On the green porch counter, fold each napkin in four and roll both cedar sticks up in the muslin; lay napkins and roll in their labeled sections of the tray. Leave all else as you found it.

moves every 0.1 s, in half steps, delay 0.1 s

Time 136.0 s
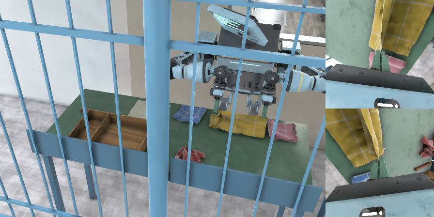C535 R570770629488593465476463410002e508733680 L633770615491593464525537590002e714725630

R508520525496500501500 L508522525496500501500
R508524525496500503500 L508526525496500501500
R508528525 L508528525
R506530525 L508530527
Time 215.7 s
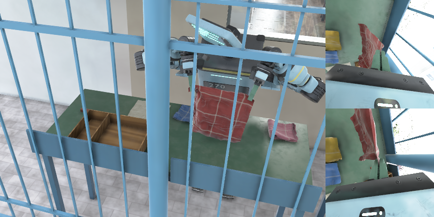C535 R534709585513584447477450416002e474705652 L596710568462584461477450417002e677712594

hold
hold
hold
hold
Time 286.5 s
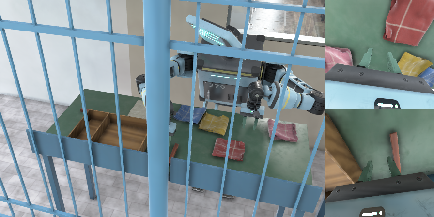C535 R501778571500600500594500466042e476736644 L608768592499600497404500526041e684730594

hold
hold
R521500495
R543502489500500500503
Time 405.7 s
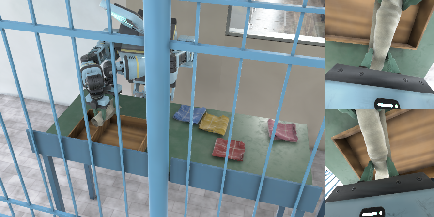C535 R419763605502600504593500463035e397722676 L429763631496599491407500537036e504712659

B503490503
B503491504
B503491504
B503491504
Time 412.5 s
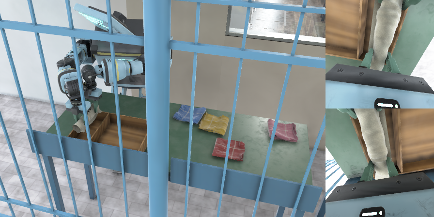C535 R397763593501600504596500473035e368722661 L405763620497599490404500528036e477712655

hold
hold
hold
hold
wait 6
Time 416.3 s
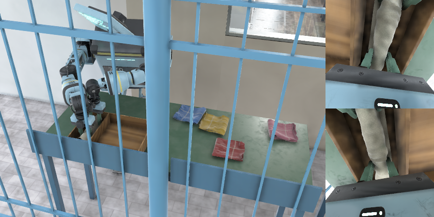C535 R401783591501600504596500474035e371733661 L408783618497599490404500527036e480722653

R500510502 L502508500
R500510502 L502508500
R500514502 L500510500
R498500500 L500500498
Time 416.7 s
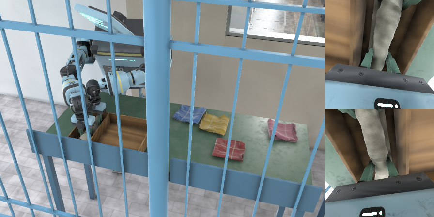C535 R401784592501600504596500474035e371733661 L408784618497599490404500527036e480723652

R498500500
R500502500500500500500
hold
hold
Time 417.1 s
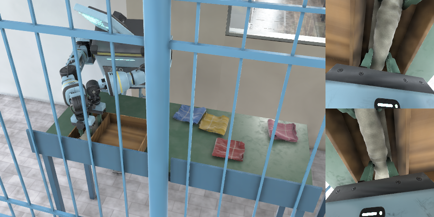C535 R401784591501600504596500474035e371733661 L408784618497599490404500527036e480723652

hold
R498502502
hold
hold
L500500500
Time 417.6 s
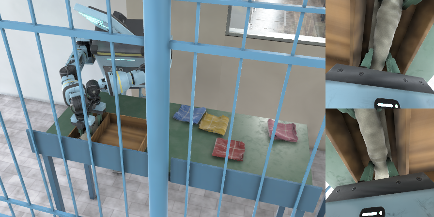C535 R401784591501600503596500473035e370733661 L408784618497599490404500527036e480723652

hold
hold
hold
hold
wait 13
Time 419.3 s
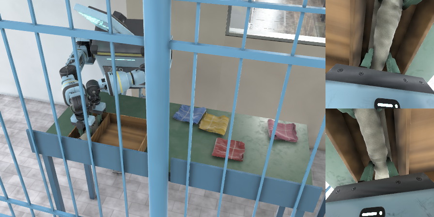C535 R401784591501600504596500473035e370733661 L408784618497599490404500527036e480723652

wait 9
L500502500
R500504502
R500506502 L500504500
hold
R498508502 L500506498
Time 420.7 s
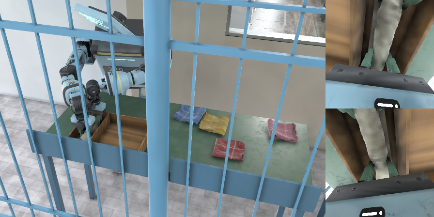C535 R401784591501600503596500474035e370733661 L408784618498599490404500527036e480723652

R498510502
R500500500 L500500500500500500500
hold
hold
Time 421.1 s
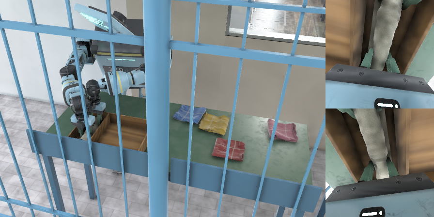C535 R401784591501600503596500474035e371733661 L408784618498599490404501527036e480723652

hold
hold
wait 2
R499500504502500502510 L500502500500498502510
R499500504502500502506 L500502498500498502505
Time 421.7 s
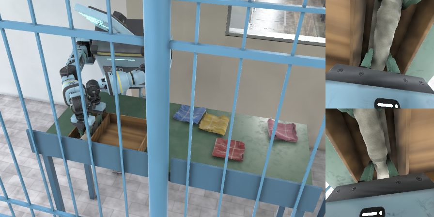C535 R401784591501600504596500474035e371733661 L408784618498599490404500527036e480723652

L500500498
hold
R500500500500500500506 L500500502500502500506
hold
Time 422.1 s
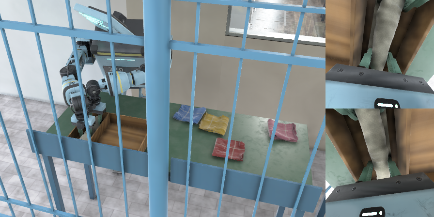C535 R401784592501600504596501474042e371733661 L408784618497599490403500526042e481723652

L500500500500500500500
hold
R500500500500500500506 L500500500500500500506
hold
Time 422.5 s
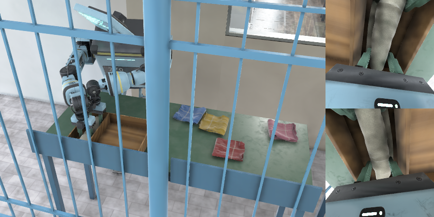C535 R401784592501600504596501474053e371733661 L408784618497599490404500526052e481723652

L500500500
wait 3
R502490500500500500505 L502490500500500500505
R504478499 L504478499
R504468499 L504468499
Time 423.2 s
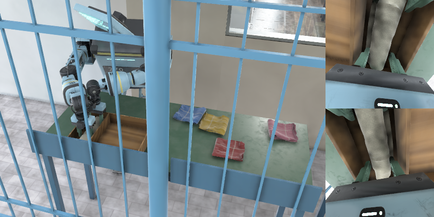C535 R401783592501600504596501474054e371733661 L408783618497599490404500527058e481723652

R502466500 L502466500
R500462500 L502462502
R498462500 L503462504
R498462500 L503462506
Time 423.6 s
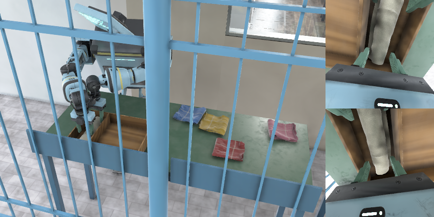C535 R401776592501600504596501474058e372729661 L409776618497599490404500527058e482719653

R498466502 L503464508
R498468502 L504470510
R498474502 L504476510e505478503
R498486502 L501486508e503482504
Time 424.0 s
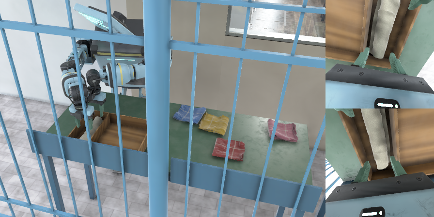C535 R401768592501600504596501474058e373725661 L409769620497599490404500526058e483716653

Le502494502
R500500500 L500500500
hold
R498500502 L504498501500500500497
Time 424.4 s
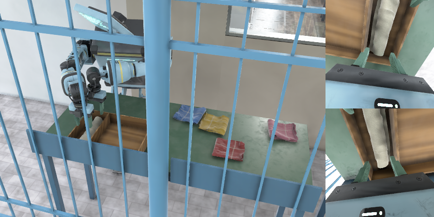C535 R401766592501600504596501474058e373724661 L410767621497599490404500526058e483713653

R490492514 L526490508502498500500
R480486527498500498500 L551482514502496500497
R475482534 L564478518504496497500
R473484537e431498513 L564480520504498497497
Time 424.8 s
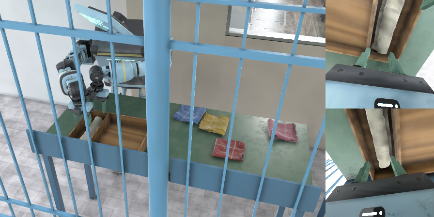C535 R399765595501600503597500474058e365725661 L415765622497600491403499525052e489712653

R473486537 L568486518504498499500
R473488535 L572492517504496499500
R471492535500502500500e448498514 L576498518
R469492535e446488519 L578498518504498499500
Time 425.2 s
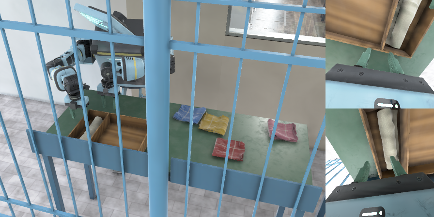C535 R393761603501600503597500474058e351725664 L430762627498600493403500523049e504710653

R467492536e443490525 L584500517
R465494536500502500500e447496523 L588502517504498497496e582502518
R463494536498502500500e447492526 L594500516504498497500e583496525
R463492536e446486531 L596498515504498497495
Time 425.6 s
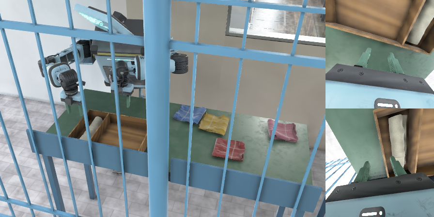C535 R385760611501600502596500472058e339724669 L448762631498600495402500522049e522710656

R461494538e454490528 L600500517504498499500
R461492536500502500500e452496532 L604500516504498499500
R463494536 L606500518504496499500
R463500538500502500500 L608504519504496497496
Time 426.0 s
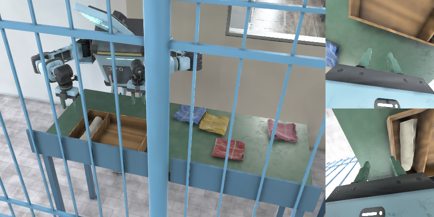C535 R377758618501600501596499472058e328722675 L469761634499600497402499520044e541711664

R465496538498502500500 L608496519502498498500
R467500538 L609498521504498497500
R471500537 L607500522
R473500537500502500500 L605502522e566520575
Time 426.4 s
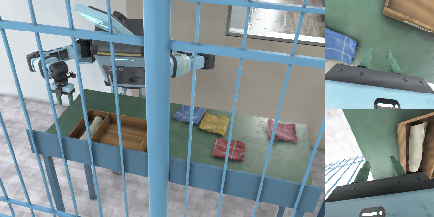C535 R369758627501600499596499470058e319723682 L493761639500600499402500518040e559715677

R475500536 L603504522e561518579
R475500534500502500500 L603506524
R477498532 L599508525
R479498532502502500500 L597508523
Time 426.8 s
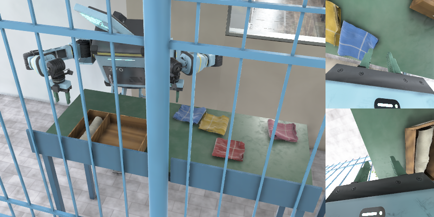C535 R364758634501600499595499469058e312724689 L515762645500600500402500518040e573720694

R481500531e478496528 L593508522
R482502529500502500500 L589508523500498498497
R484500527 L582510522
R484500527 L580510520
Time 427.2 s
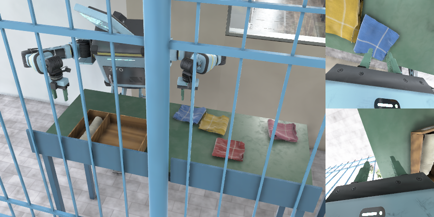C535 R359758641501600499595499468058e307724695 L535764650500600500402500518039e580727710

R488500524502502500500 L576510520
R489500522 L574510521
R489500522 L570510519
R491500522 L568510518
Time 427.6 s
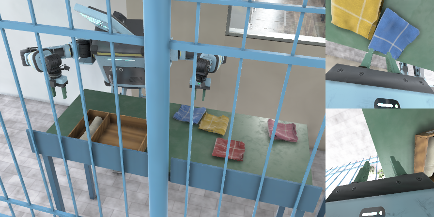C535 R356758646501600500594499467058e304724700 L552766655500600500401500517037e582731723

R491502520500502500500 L566510518
R493500517 L559510517
R496500511 L536506511
L513502504
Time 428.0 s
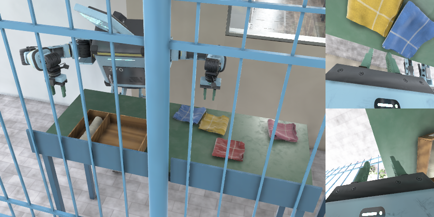C535 R354758651501600500594499466058e302725703 L565769659500600500402500517037e583733731

hold
hold
hold
B501503498
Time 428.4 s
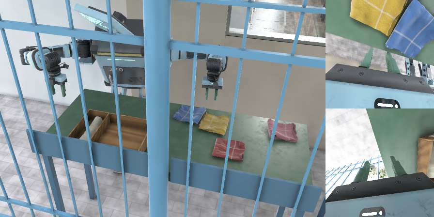C535 R354758651501600500594499466058e301725704 L567769659500600500401500517037e583734732

B502509494
B504516489
B506522485
B507527482
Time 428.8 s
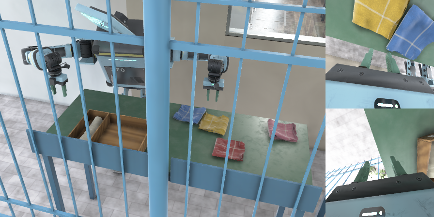C535 R356758651501600500593499464058e304725705 L569769655500600500402500519037e586733728

B508531480
B509533478
B509534477
B509534477
